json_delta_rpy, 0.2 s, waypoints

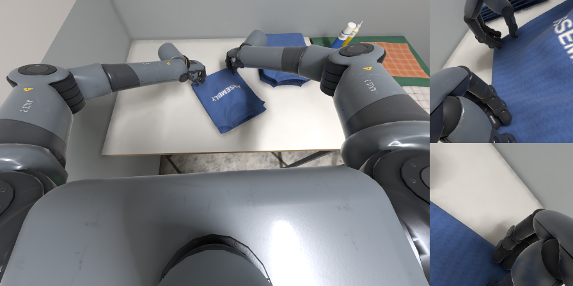R 744 -131 38, 1 0 -100, 91 41 1, 23, tips 17 27 124, 25 65 124, 6 67 125, -14 65 121. L 665 45 38, 1 -1 -100, -72 69 -1, 13, tips 17 -32 123, 25 -60 124, 6 -62 124, -14 -58 121. Base. Head -3 69. Camera 105 -3 606, 36 -2 -93, -6 -100 0

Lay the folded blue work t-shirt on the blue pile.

{"right": {"position": {"x": 2.1, "y": 0.7, "z": 0.8}, "rotation": {"roll": -0.5, "pitch": 0.5, "yaw": 0.5}, "grip": 0.25, "thumb": {"thumb_x": 0.0, "thumb_y": -0.6, "thumb_z": 0.0}, "index": {"index_x": 0.0, "index_y": 2.1, "index_z": 0.1}, "middle": {"middle_x": 0.0, "middle_y": -0.8, "middle_z": -0.4}, "ring": {"ring_x": 0.0, "ring_y": 2.3, "ring_z": 0.0}}, "left": {"position": {"x": 1.2, "y": 1.0, "z": -0.7}, "rotation": {"roll": 0.1, "pitch": 0.5, "yaw": 5.0}, "grip": 0.24, "thumb": {"thumb_x": 0.0, "thumb_y": 5.1, "thumb_z": 0.0}, "index": {"index_x": 0.9, "index_y": -6.0, "index_z": 0.0}, "middle": {"middle_x": 0.0, "middle_y": -5.1, "middle_z": 0.0}, "ring": {"ring_x": -1.0, "ring_y": -8.7, "ring_z": 0.0}}, "base": {"forward": -0.1, "left": 0.0, "turn_left": 0.0}}
